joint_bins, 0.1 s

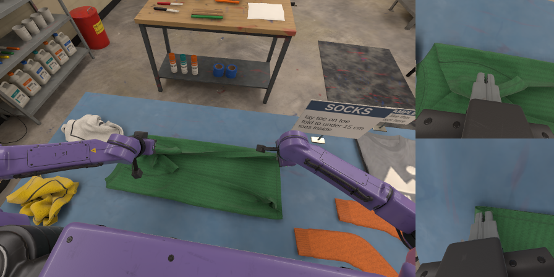R joints 43 52 113 113 -112 -99 168, 494 -228 889, 34 -14 -93, -93 -19 -31, 3. L joints 96 81 54 136 -134 -64 96, 448 278 947, 60 0 -80, 0 -100 -1, 4. Torso joints 841. Base. Head 9 57. Camera 119 10 1543, 54 8 -84, 15 -99 0

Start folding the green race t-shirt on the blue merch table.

124 134 129 133 123 141 122 0 125 130 125 130 122 129 130 16 128 128 128 128 128 128
